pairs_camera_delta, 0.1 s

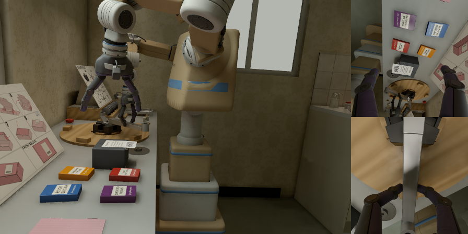R -234 31 1149, -7 98 21, 52 -14 84, 23, tips 0 -19 144, 0 20 145. L -175 -28 651, -17 87 46, -94 1 -35, 126, tips 0 75 146, 0 -74 147. Base. Camera 1125, 6 -98 -19

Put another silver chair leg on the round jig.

R: position x=-1 y=+4 z=+2 grip=-15 thumb thumb_x=+0 thumb_y=+30 thumb_z=-16 index index_x=+0 index_y=-44 index_z=-27 | L: position x=+0 y=+0 z=+0 rotation rx=-0.1 ry=+0.0 rz=+0.0
